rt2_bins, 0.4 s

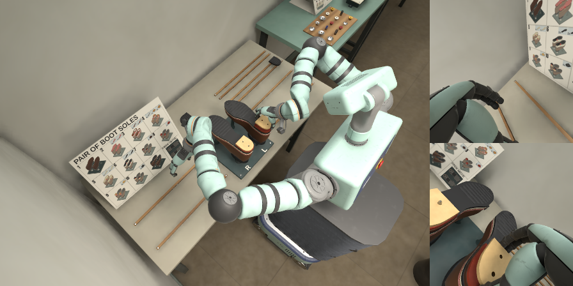R 389 59 219, 0 -1 -100, 100 -1 0, 59, tips 12 4 105, 18 75 105, 3 76 105. L 509 422 215, 3 -1 -100, 0 -100 1, 67, tips 13 0 105, 17 -79 105, 4 -79 106. Base. Camera 135 639 1158, 32 -35 -88, -74 -67 -1

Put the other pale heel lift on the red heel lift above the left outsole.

0 128 128 121 126 128 128 115 128 128 128 128 128 128 128 128 128 128 128 128 128 128 128 44 128 128 128 128 128 128 128 128 128 128 128 128
